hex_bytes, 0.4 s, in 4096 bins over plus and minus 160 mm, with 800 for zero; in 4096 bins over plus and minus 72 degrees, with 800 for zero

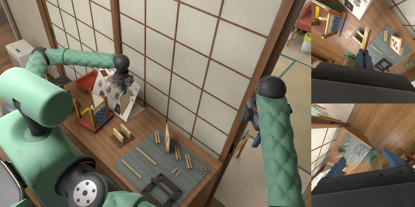R 373 712 569, 0 100 0, 9 0 -100, 110. L -150 994 1071, 1 100 -1, 95 -1 -31, 4. Camera 1392, 3 71 70, 100 -4 0

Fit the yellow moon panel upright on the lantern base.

7FD7FC7FE8008008000008BA33F82D80C80587DFFF
